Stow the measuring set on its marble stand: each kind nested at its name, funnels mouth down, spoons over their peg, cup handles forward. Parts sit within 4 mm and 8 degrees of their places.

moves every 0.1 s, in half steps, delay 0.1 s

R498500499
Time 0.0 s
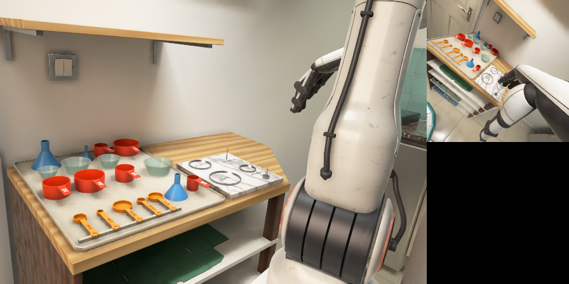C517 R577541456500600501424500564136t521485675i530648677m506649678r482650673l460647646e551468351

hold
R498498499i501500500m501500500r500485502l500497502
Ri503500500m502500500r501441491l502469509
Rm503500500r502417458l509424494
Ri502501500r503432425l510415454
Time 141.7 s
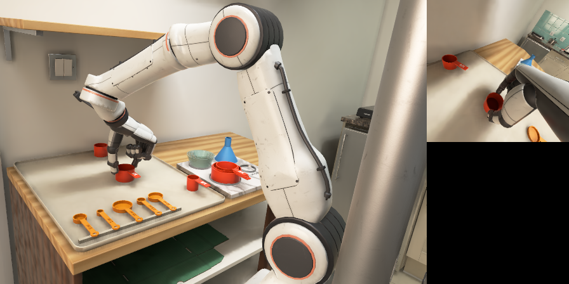C517 R443602487484598512559499581033t521528677i521604678m509561597r486557587l470557578e516501393

hold
R503488499m500501497r499501497l500501498
R507474500
R521448500
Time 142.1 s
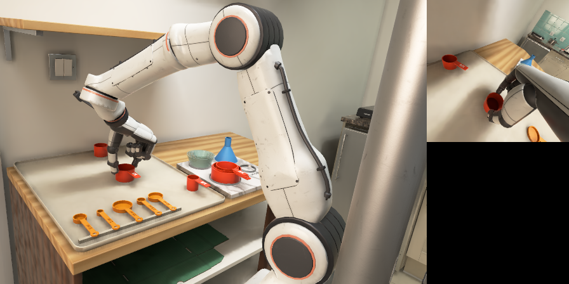C517 R443601487484598512559499581033t521528677i521604678m509562593r486558583l469558575e516501393

R537426503m500501499r500502499
R565426508
R593444511
R613470513
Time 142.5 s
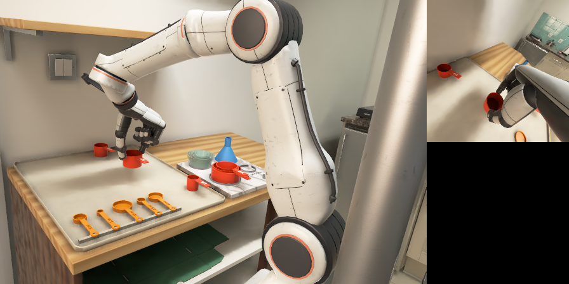C517 R450588488484598513559499581034t521528677i521604678m509563591r486560582l469559574e524497389

R624488515500502500500
R633498515
R631498514499502497500
R631500514
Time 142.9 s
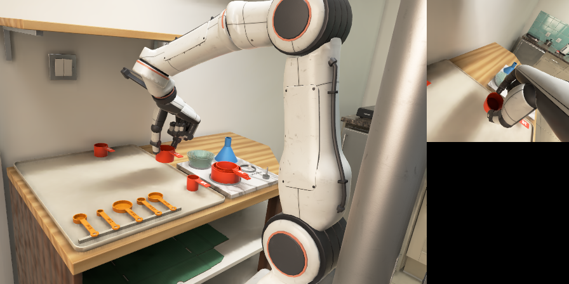C517 R480584491483598512559500581034t521528677i521604678m509563591r486560582l469559574e542492378

R629500513
R626500514501504498500
R617498513
R601498510
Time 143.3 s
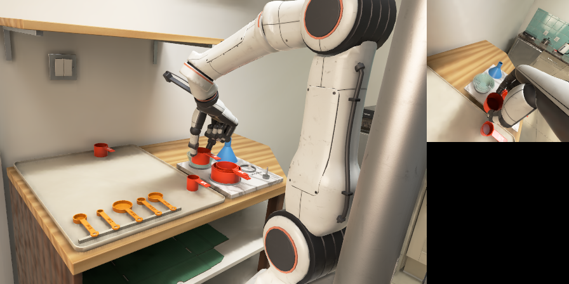C517 R507584494483598512560500580034t521528677i521604678m509563591r486560582l469559574e549492369

R577498508
R546498504
R523500504499502497500
hold
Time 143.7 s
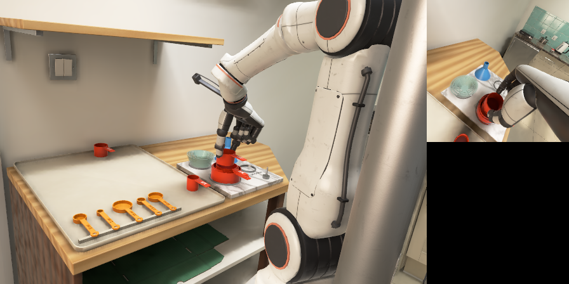C517 R521584496483598512560500580034t521528677i521604678m509563591r486560582l469559574e550492366

R502500501
hold
R501498498501500498500
R498498499
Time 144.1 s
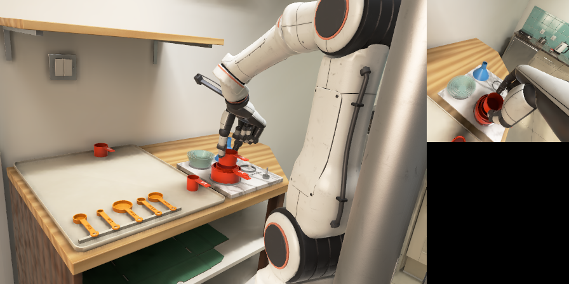C517 R522584496484598512561500580034t521528677i521604678m509563591r486560582l469559574e550492366

hold
hold
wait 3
R498500499
hold
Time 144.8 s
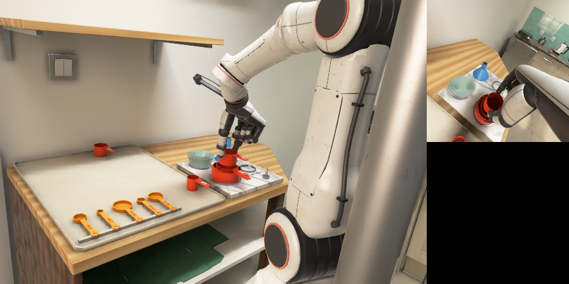C517 R522584496485598512561499580034t521528677i521604678m509563591r486560582l469559574e550492366

hold
hold
R501502498
R501506498502500501500
R501516498
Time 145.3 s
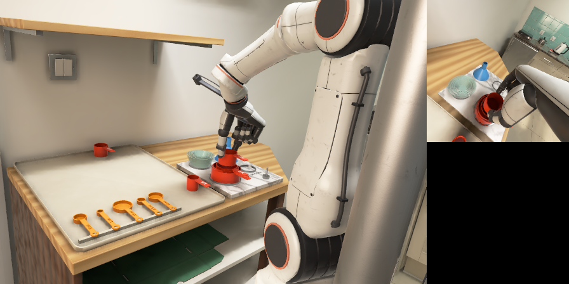C517 R521585496485598512561499580034t521528677i521604678m509563591r486560582l469559574e550492366

R501526498
R500532500
R500530500
R501522498
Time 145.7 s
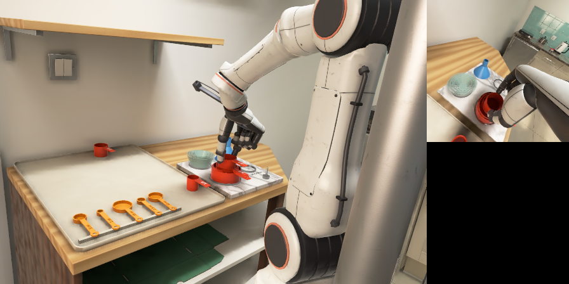C517 R521590496485598513561499580034t521528677i521604678m509563591r486560582l469559574e549492368

R501510498t499507499i501493499
R500502500
R500500500
hold
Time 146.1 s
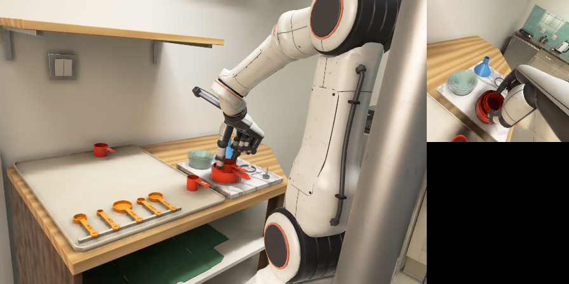C517 R521593496485598513561499580034t520529677i521604678m509563591r486560582l469559574e549492369

hold
Rt500503500i500496500
Rt501500500i500499500
Rt500499500i500501500
Rt500499500i500502500
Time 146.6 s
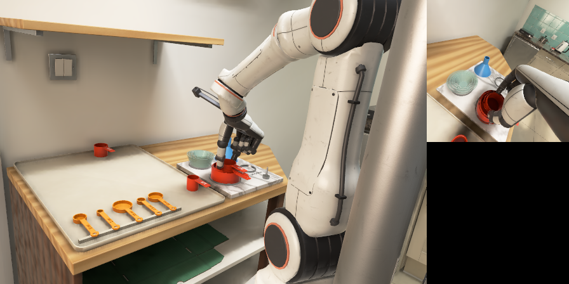C517 R521593496485598513561499580036t520527677i521605679m509563591r486560582l469559574e549492369

Rt500498500i500502500
Rt500497500i500503500
Rt500497500i500504500m500499504r500499502l500499502
Rm500499508r500497505l501497504
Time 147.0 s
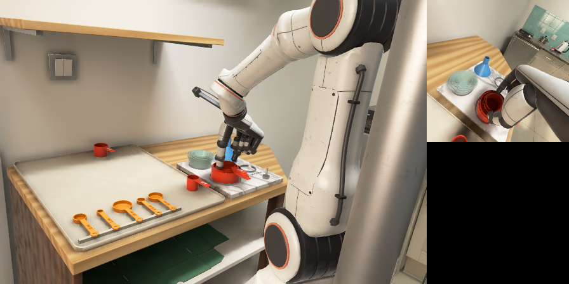C517 R521593496485598513561499580039t520525677i521608679m509563591r486560582l469559574e549492369

Rt501499500i500501500m500499510r500496505l500499503
Rm500500508r500499507l500499502
Rm500500505r500500506l500500502
R500496500m500500503r500501505l501500502
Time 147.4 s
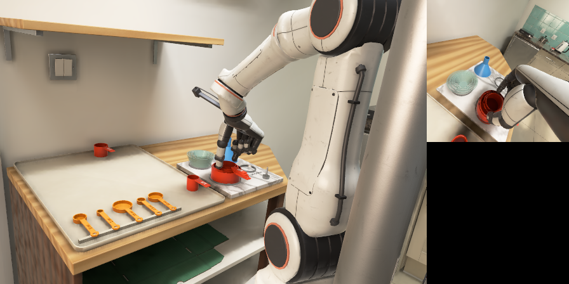C517 R521593496485598513561499580041t521524677i521610679m509562603r486557590l469556579e549492369

Rr500500503l501500502
R501494498l500500502
R501492498m500500501r500500501l500500502
R501488498l500500502
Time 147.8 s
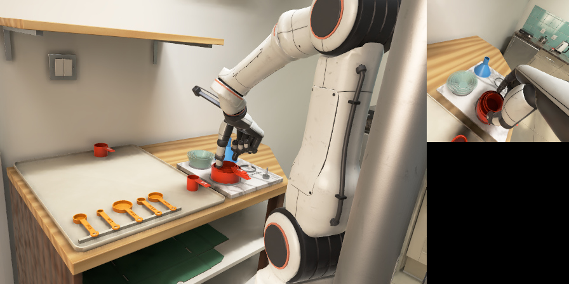C517 R521592496485598513561499580041t521524677i521610679m509562605r486557593l469556582e549492368

R497484501l501500502
R489480503l501500502
R469482510501500503500l501499502
R443492518502502504500
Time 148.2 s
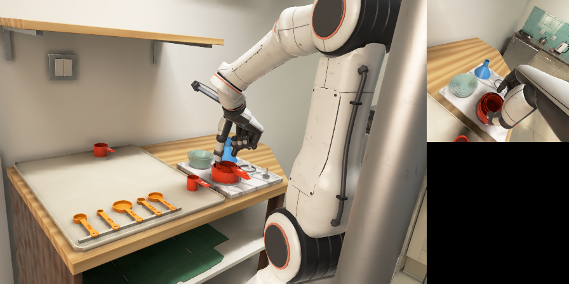C517 R518588497484598513561499579041t521524677i521610679m509562606r486557594l470556584e549492369

R417498528504502505500
R395500533505502508500
R384500536507500509500
R381500537507500509500
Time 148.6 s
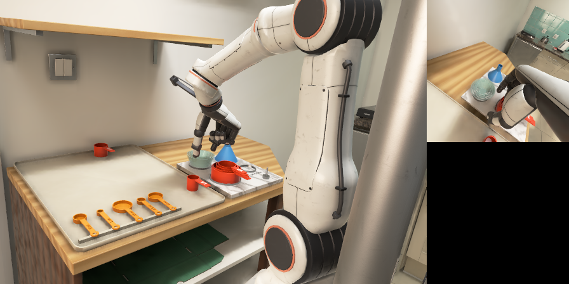C517 R497588504480597517562499578041t521524677i521610679m509562606r486557594l470555585e542493380

R377500539507500509500
R379500540507502509500
R380498539507502511500
R380498539507500511500
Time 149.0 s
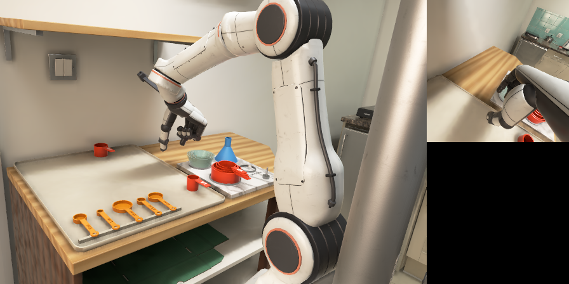C517 R473588512476595521563499577041t521524677i521610679m509562606r486557594l470555585e533496391

R383498538508500510500
R380498539508500510500
R378498537508502510500
R380498539508502510500
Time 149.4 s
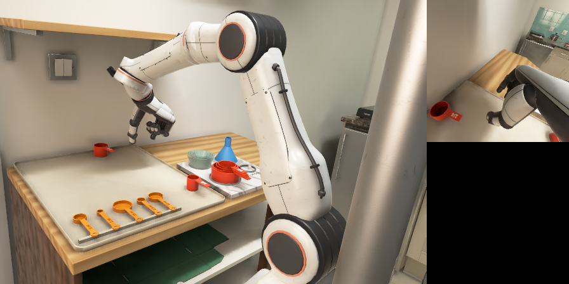C517 R443588522471592526565499576041t521524677i521610679m509562606r486557594l470555585e514506405

R382500540508500510500
R385502537508500510500
R395510533508500510500
R417522528507500509500
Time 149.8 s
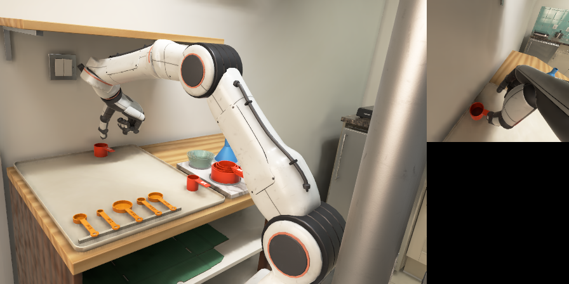C517 R420589529467590530565499576041t521524677i521610679m509562606r486557594l470555585e502518412

R447526520
R472520512504500505500
R490508506
hold
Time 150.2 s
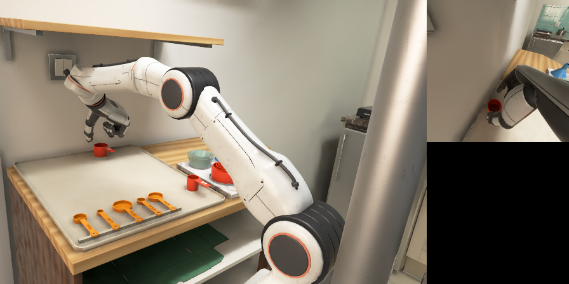C517 R409594533465588532566499575041t521524677i521610679m509562606r486557594l470555585e492530417

hold
hold
hold
hold
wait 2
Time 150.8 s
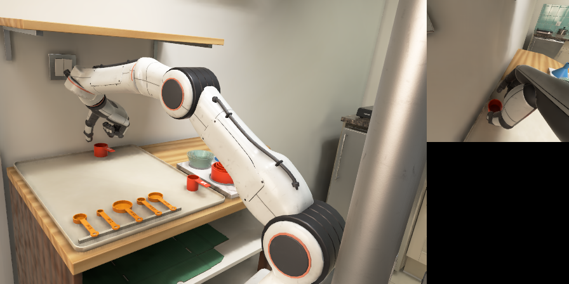C517 R409594533464587532566499575041t521524677i521610679m509562606r486557594l470555585e492530417

R503496499
hold
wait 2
R503502499t500501500i500499500
R503506499
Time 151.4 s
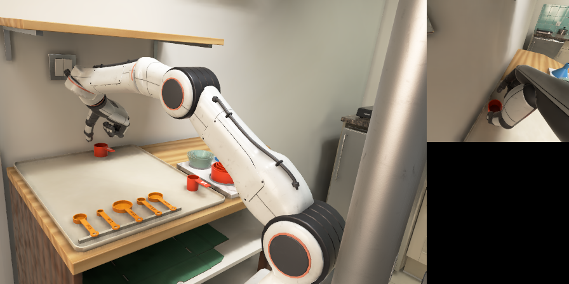C517 R409594533464587532566499575041t521524677i521610679m509562606r486557594l470555585e493530417

R504514500
R504524500
R502528501
R500526500
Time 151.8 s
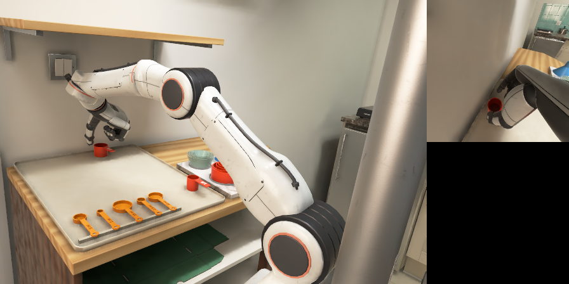C517 R409599533464587532566499575040t521524677i521609679m509562606r486557594l470555585e492531418

R503518499
R503508499
R503502499
hold
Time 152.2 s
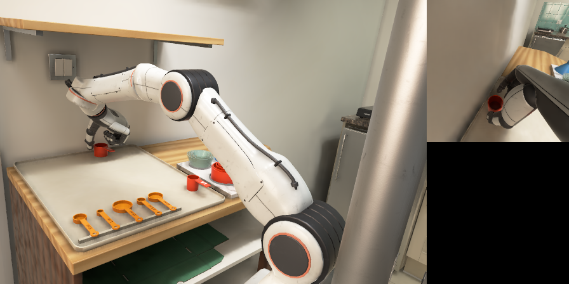C517 R410602533464587533566499575040t521524677i521609679m509562606r486557594l470555585e492531418

R501498498
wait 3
Rt500506500i500494500
hold
Rt500506500i500493500
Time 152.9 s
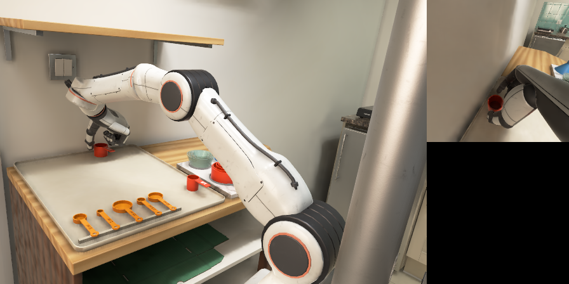C517 R409602533464587532566499575033t521529677i521604679m509562606r486557594l470555585e492531418

Rt500505500i500493500
Rt500505500i500493500
Rt500505500i500493500
Rt500503499i500495499m500500499l500500499
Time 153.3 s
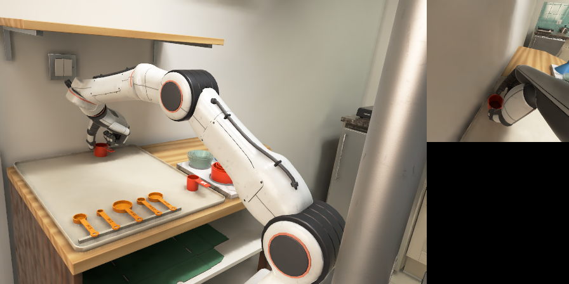C517 R409602533464587532566499575027t521532677i521599679m509562606r486557594l470555585e492531418

Rt501507498i501492498m500500496r500501496l500501497
Rm500499495r500500496l501500496
Rt501510498i501492498m500500495r500500496l501501496
Rt500509499m500500495r500500496l501501496
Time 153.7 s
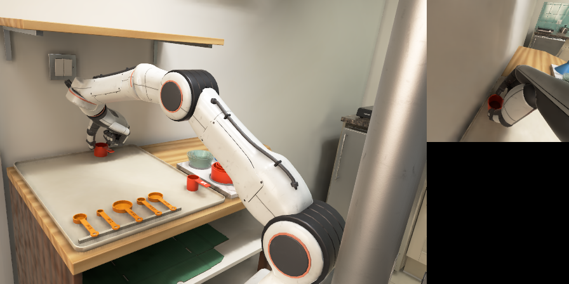C517 R409602533464587532566499575026t521532677i522598678m509561601r486557590l470556581e492531418

hold
Rm500500496r500501496l500501497
R503492499m500500496r500501496l500501497
R504482498
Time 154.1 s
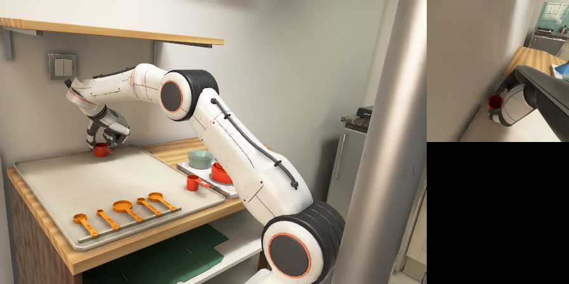C517 R409601533464587532566499575026t521532677i522598678m509562595r486558585l470558576e492531418

R512462495m500501497r499501497l500501498
R524436491
R546422485500502500500m500501498r499502498
R572428475
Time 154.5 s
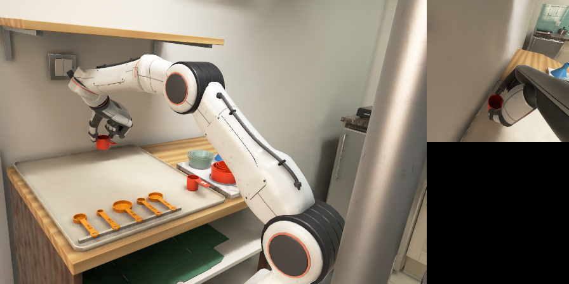C517 R413592532464587533566499575027t521532677i521598678m509563592r486559582l469559574e495527416

R597450469498504499500
R615474463498504499500
R619494459498504499500
R625498457498506499500
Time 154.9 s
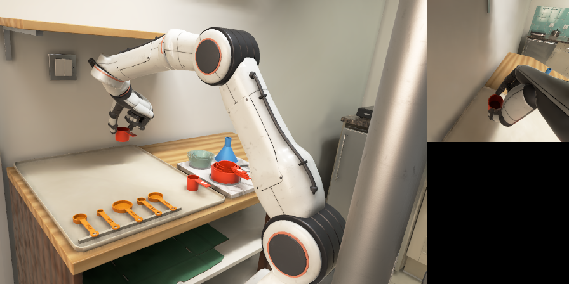C517 R434583525464587534567499574027t521532677i521598678m509563591r486560581l469559574e509510407

R621498460498506499500
R624500459
R624500459498504499500
R621498460498506499500
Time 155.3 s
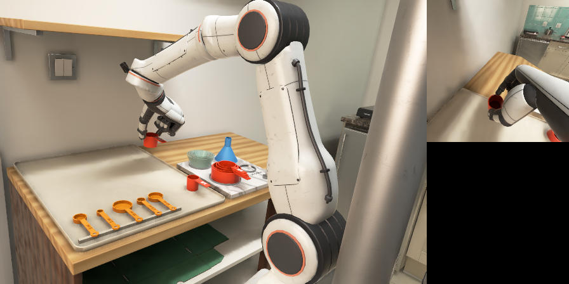C517 R460583516465587535569499572027t521532677i521598678m509563591r486560581l469559574e526498395

R621500460498506496500
R624500459498506496500
R624498459498506499500
R621498460498506499500
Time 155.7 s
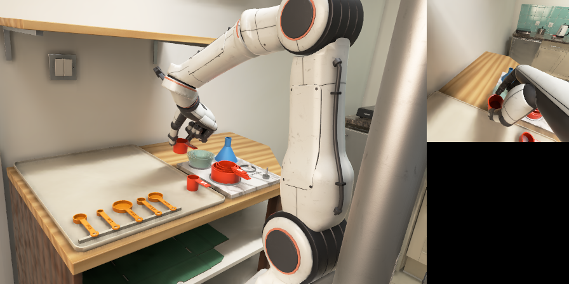C517 R490583506466587536572500569027t521532677i521598678m509563591r486560581l469559574e544492377

R618498460499506497500
R616500461499506497500
R601500466498506499500
R583500472
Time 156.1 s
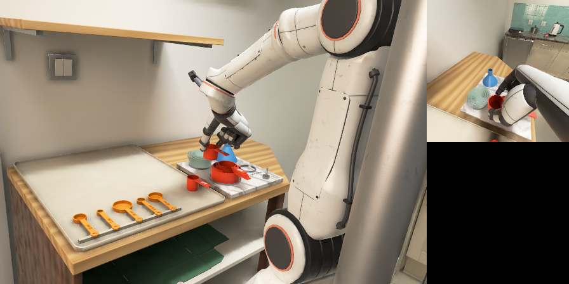C517 R514583498467587537574500567027t521532677i521598678m509563591r486560581l469559574e552492361

R554498483
R528498491
R511500497
R503498499499502497500
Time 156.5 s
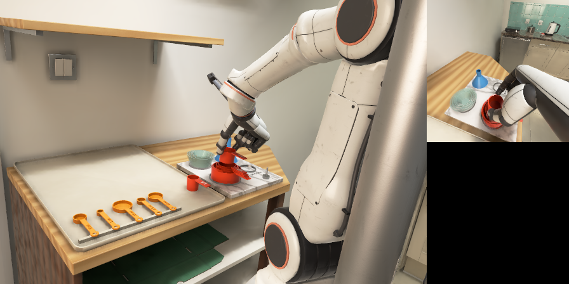C517 R522583496467587537575500566027t521532677i521598678m509563591r486560581l469559574e554493356

hold
hold
hold
hold
hold
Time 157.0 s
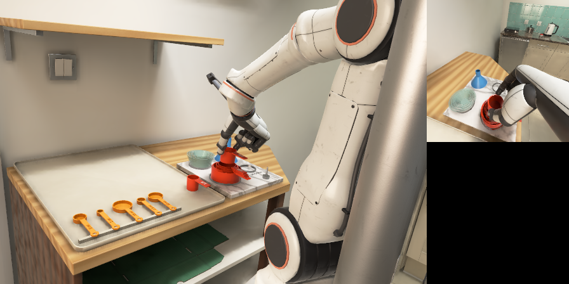C517 R522583496469588537575499566027t521532677i521598678m509563591r486560581l469559574e554493356

R500500500
R499502502
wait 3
R498502499
R498506499
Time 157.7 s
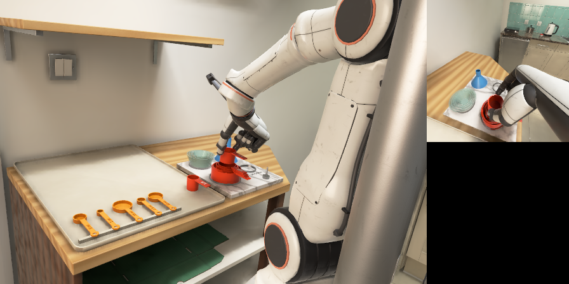C517 R522583496469588537575499566027t521532677i521598678m509563591r486560581l469559574e554493357

R498518499t502509499
R500528500
R500534500
R501532498
